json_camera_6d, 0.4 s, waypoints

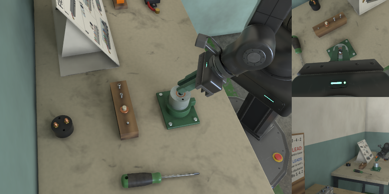R 99 -29 787, -62 35 70, 20 -80 57, 11. Camera 731, 4 -58 -82
{"arm": {"position": [0.099, -0.029, 0.787], "rotation": [-0.758, -0.493, -0.428, 0.196, -0.797, 0.571], "gripper": 0.011}}

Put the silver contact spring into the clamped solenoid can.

{"arm": {"position": [0.097, -0.025, 0.792], "rotation": [-0.758, -0.493, -0.428, 0.196, -0.797, 0.571], "gripper": 0.000}}
